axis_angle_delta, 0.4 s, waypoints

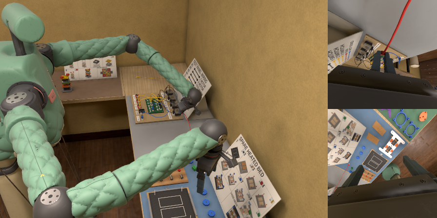R 729 -596 434, 0 0 -100, -65 -76 0, 110. L 847 214 156, -19 51 -84, -93 -36 -1, 11. Base. Camera 423 -1307 1246, 17 81 -56, 98 -19 2

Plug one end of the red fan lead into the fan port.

right position: 0.0 0.0 0.0
left position: -6.7 6.9 2.2; rotation: -0.62 -0.35 0.70 29.2; gripper: 0.0
base: 0.0 0.0 0.0
